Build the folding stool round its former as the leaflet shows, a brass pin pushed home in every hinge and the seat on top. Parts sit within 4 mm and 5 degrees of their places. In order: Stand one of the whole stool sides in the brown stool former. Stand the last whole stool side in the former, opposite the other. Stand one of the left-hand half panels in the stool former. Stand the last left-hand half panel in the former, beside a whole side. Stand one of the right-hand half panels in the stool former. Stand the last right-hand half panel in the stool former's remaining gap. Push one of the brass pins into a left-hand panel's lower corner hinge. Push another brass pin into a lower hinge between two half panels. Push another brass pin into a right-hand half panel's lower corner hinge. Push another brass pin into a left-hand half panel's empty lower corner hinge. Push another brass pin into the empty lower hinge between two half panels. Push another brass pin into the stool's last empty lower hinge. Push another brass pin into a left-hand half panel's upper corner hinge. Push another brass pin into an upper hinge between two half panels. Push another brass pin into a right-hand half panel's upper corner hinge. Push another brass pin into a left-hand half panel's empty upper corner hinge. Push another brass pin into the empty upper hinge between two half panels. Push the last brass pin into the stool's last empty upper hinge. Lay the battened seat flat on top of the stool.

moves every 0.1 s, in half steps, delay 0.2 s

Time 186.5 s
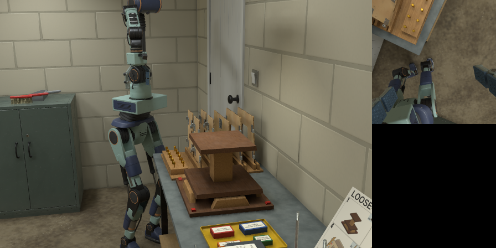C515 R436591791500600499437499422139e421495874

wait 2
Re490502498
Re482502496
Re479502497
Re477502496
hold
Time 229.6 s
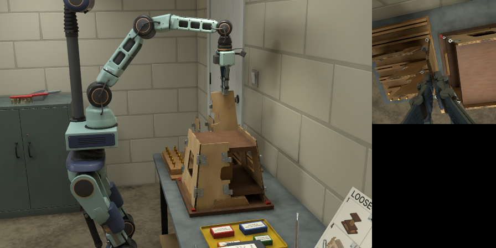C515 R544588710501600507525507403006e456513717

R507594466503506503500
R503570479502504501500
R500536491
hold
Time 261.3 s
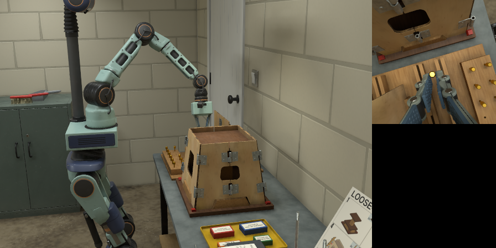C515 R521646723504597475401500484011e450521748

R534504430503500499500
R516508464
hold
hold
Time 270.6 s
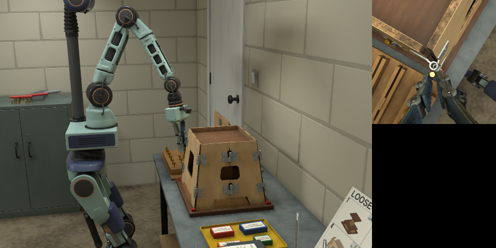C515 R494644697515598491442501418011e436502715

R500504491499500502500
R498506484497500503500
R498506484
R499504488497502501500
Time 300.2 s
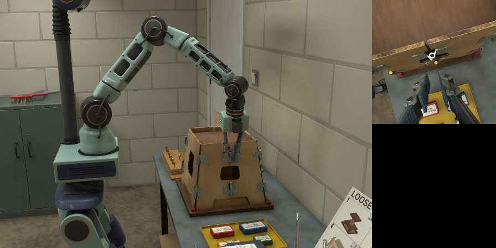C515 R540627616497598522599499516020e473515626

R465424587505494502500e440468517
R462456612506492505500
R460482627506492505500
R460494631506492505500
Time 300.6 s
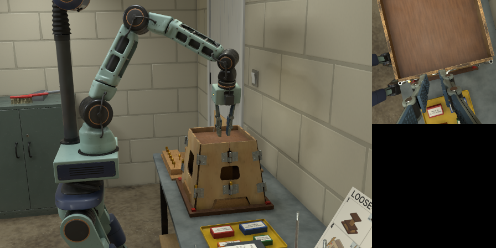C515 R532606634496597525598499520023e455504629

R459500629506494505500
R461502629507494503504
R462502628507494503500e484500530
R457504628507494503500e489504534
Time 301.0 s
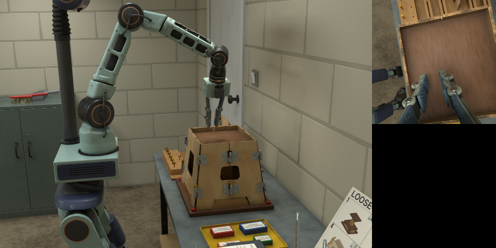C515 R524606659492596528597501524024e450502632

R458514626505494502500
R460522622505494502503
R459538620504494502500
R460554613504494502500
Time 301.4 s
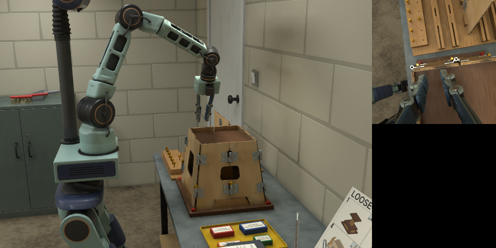C515 R515608686489594531596502529029e448503639

R458572606502494501500
R463582595503494499500e514534561
R463588591503494499500
R463592586501494498500
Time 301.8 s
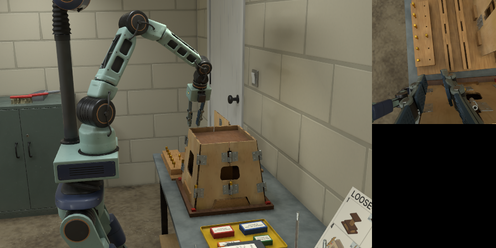C515 R506621711486594531594503534030e450508649

R464594585502494496500
R464596585502494496500
R463598582502494496500e510562566
R465598577502496496500e506568564
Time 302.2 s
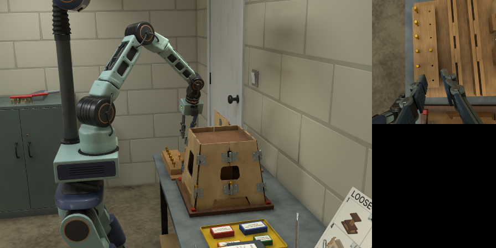C515 R497643732485594531592502539030e455522667

R474588556502496496500e509560548
R487568534e512546532
R496540514
hold
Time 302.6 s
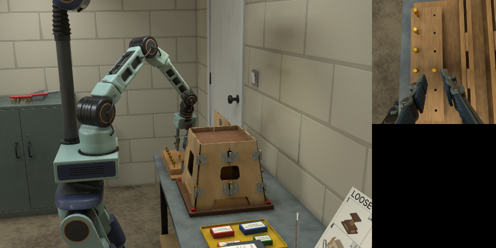C515 R491662745485594530591501542030e457535679

hold
hold
R502500501
hold
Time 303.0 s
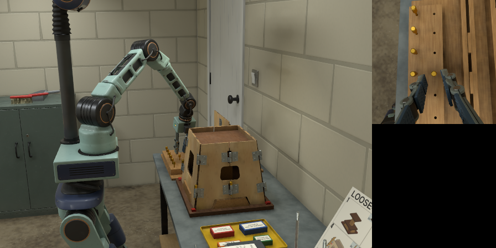C515 R491664745486594531591500542030e457536679

R500508500
R500520500
R500530500
R500534500
R500526500502500501470
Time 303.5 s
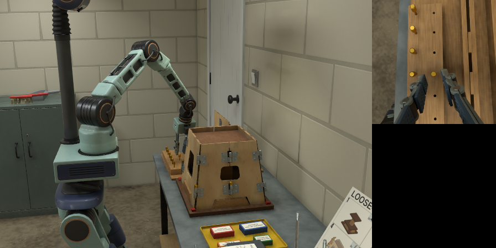C515 R491667746486594531591500541030e459538680

hold
R501502498500502500500
hold
hold
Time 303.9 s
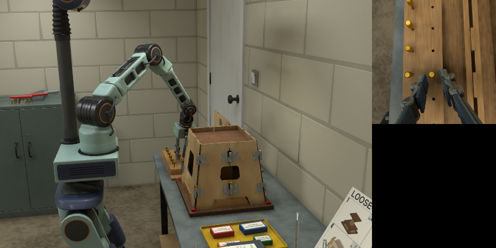C515 R491671746485594532591500541022e460540680

hold
R500482500
R500452500
R510428493500498500500
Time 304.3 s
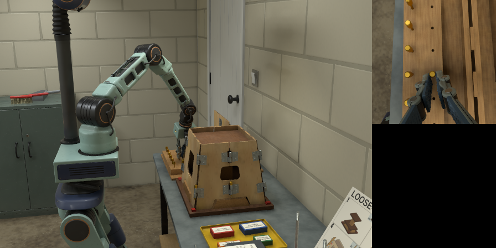C515 R491671745486594532591500541011e460539680

R527418479501496498500e486456472
R549416465503492497500e497456463
R566414451503490497500
R578416443504490495500
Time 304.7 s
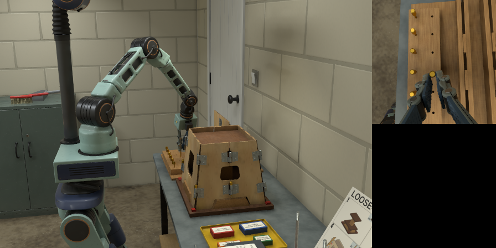C515 R495655743487594532591498542011e457529673

R580418440504490495500
R577418441507488494500
R577416441508488493500
R575416442505490494500
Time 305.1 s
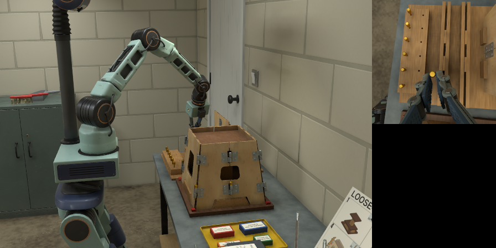C515 R512637730487593535587493549011e461521662

R573414441503490493500e508482462
R573416436504490491500e508484464
R572420434504492491500e513488462
R575426426504492491500e519494463
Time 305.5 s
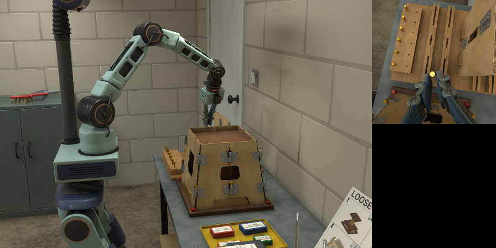C515 R528618717490592538582486556011e463517652

R577436423502490490500
R578450415500490491500
R579464404496490489500
R578482399493492490500
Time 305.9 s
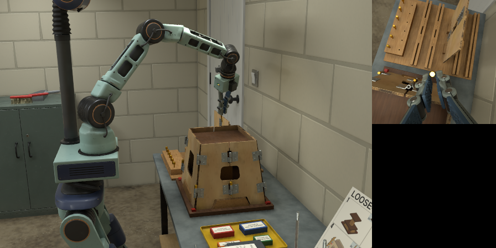C515 R544602700494592539576479561011e469517644

R575496398493492490500
R570512393491492491500
R564524393490492493500e541534477
R561536394490494493500
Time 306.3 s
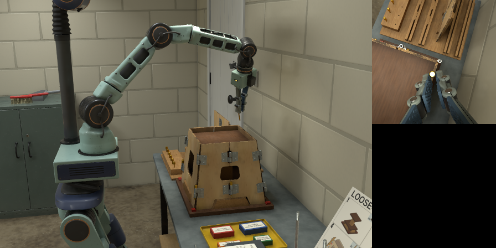C515 R559599681497593536571477566011e476520639

R557546394487494494500
R553554392486494496500
R546562398488492497500
R538572401487492499500
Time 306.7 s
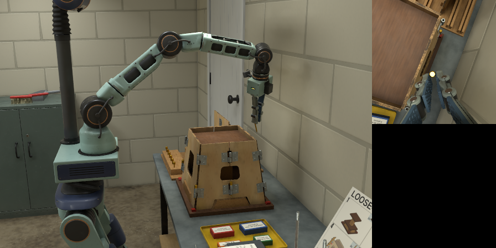C515 R573606657499596528566480572011e485529633

R528580405486492502500
R511590417485492509500
R489604436485492513500e531562494
R474600460489494515500e519548506
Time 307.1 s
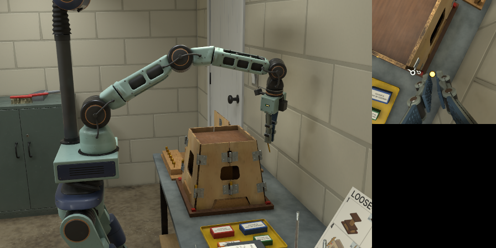C515 R581621635497598519562487578011e495541625

R466580487492496512500
R473550501
R488520503
R497502501499500502500
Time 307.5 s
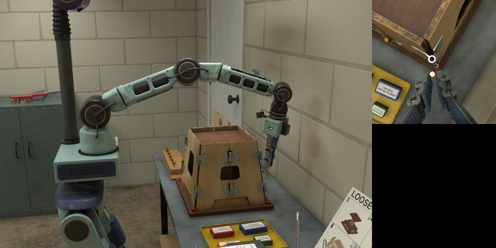C515 R576642626487599511559499581011e500552625

hold
hold
hold
R500502509502500496500
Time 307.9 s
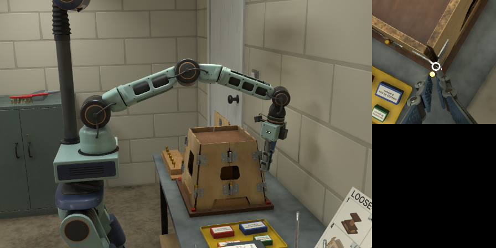C515 R575645626485598510558501581011e500552626

R501506518503500497500
R503506519503502497500
R503504512
R502506505501500498500
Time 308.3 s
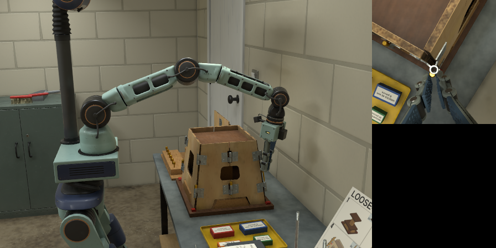C515 R575645628487599511559499581011e500551627

R502508501
R501510498
R501510498
hold
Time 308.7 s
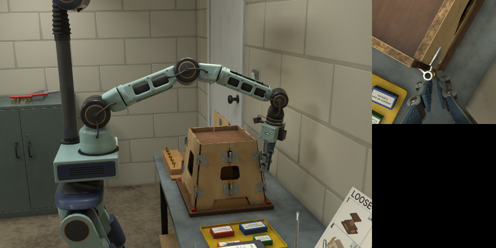C515 R575647630488599512559497581011e500552627

hold
hold
R500506500
R503514499
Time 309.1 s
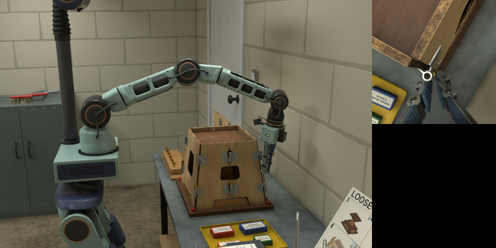C515 R575648629488599512559497581011e500552627

R503516499
R503514499
R503514499
R503514499
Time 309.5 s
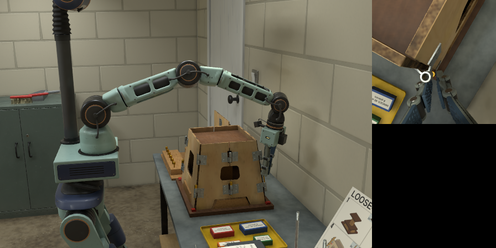C515 R576651629488599512559497581011e501554627

hold
R501502498
hold
R500500500
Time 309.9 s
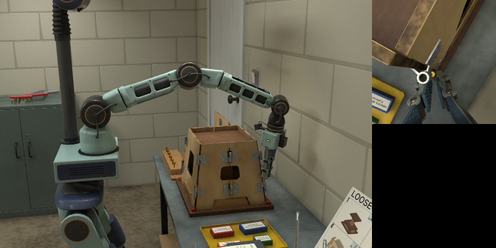C515 R576653629488599512559497581011e501556626

R500502500
R500510500
R503520499
R503522497
R503520497
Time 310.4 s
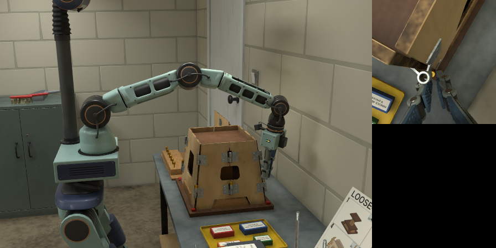C515 R576654629488599512559497581011e501556626

R503516499
R503510499500500500510
R500504500500500500509
hold
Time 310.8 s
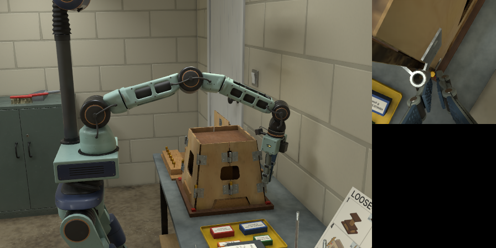C515 R577658628488599512559497581011e503559625

hold
R503496499
R507470494500502500500
R510440487498506499500
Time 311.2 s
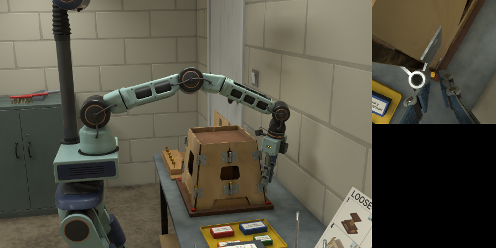C515 R577659628488599512559497581020e503560625

R507406484496518498500
R499384482495530498500e473432506
R490372489495538496500e463416514
R478374499495542498500e455416517
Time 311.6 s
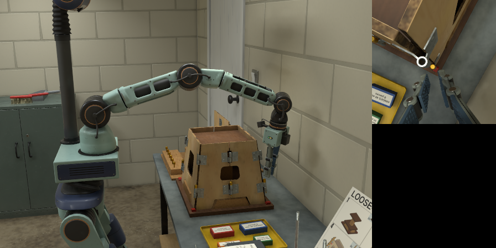C515 R579643626490599511566498575020e499550625

R466380513496546498500e445412524
R450390532498550499503
R433412555497554501500
R420440576497554503500
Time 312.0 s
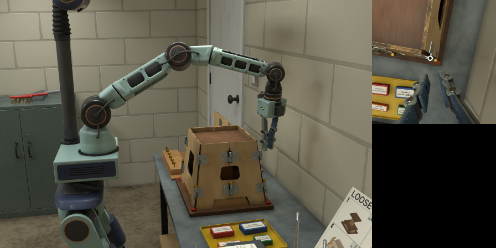C515 R574619626496599511585498553020e491535628

R414468588498550504500
R412482596501548503500
R413492599501546503500e413454542
R416496598499546502503
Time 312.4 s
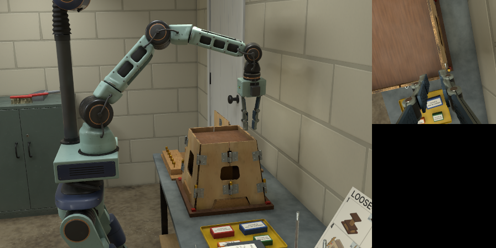C515 R558605641500599510599498516023e472517637

R415498600500548500500
R416500598501548498500
R418502599501548498500
R419506602499550497503e432486524
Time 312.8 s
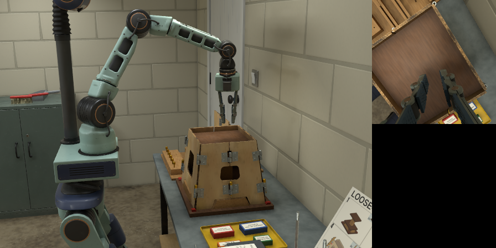C515 R540604663505599510598497480026e453507645

R420512600500552496500e435492528
R419520597502552495500e438498529
R420532593502552495500
R420544593501552492500
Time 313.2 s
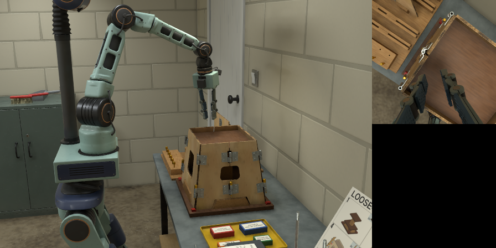C515 R522605685512599507584494446029e437503649

R422558585502554490500
R427570574505554489500
R430586563507552490500e439542571
R434596554509548491500e438552573
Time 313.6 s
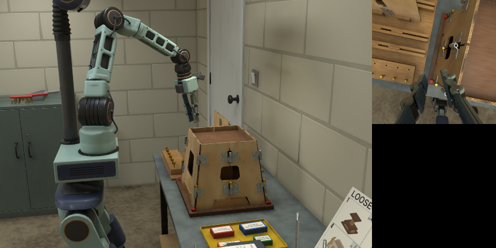C515 R502616706521598501551490415029e421508663

R438604544511548490500e441560572
R444608536511546490500e444566569
R449614530511542490500e448574566
R455612528510536492500e456578559
